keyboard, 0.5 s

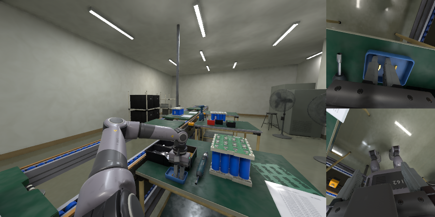R 263 48 11, 0 100 0, 30 0 -95, 94. L 79 391 499, -1 100 -2, -89 0 46, 16. Camera 407, 0 11 99, 100 0 0

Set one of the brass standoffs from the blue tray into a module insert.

L> d1 r7 x16
